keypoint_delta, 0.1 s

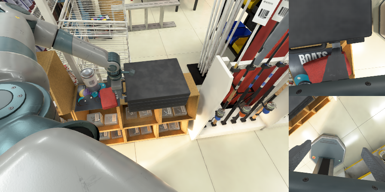R 324 238 234, 0 100 0, 80 0 -60, 128. L -144 724 518, 0 100 1, 14 1 -99, 0. Camera 818, 0 81 58, 100 0 0

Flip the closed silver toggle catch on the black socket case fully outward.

R500500501499501500499501500 L500478494500501496499501505
